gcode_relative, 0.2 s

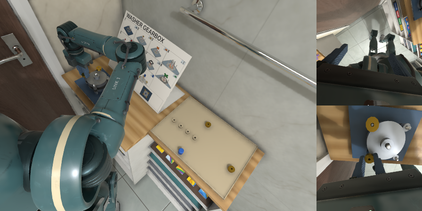R 523 -54 90, -2 0 -100, -50 -87 0, 23. L 240 243 453, 0 0 -100, 0 -100 0, 110. Base. Camera -56 -344 679, 57 -7 -82, -2 -100 8

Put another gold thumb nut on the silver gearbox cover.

T1 G91 G1 X0.0 Y-0.4 Z-0.2 A-0.1 B-0.2 C-22.2 S13.1
